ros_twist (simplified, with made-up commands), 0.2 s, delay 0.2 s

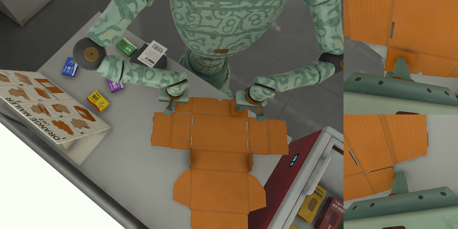R 323 -199 13, 0 -6 -100, -9 -99 6, 0. L 353 84 20, 0 -12 -99, -9 -99 12, 0. Base. Camera 687 -221 970, -31 2 -95, 3 100 1

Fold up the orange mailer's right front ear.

right_twist: {linear: {x: 0.001, y: 0.005, z: 0.027}, angular: {x: 0.05, y: 0.01, z: 0.00}}
right_gripper: {position: 0.000}
left_twist: {linear: {x: 0.000, y: 0.000, z: 0.000}, angular: {x: 0.00, y: 0.00, z: 0.00}}
left_gripper: {position: 0.000}
cmd_vel: {linear: {x: 0.000, y: 0.000}, angular: {z: 0.00}}
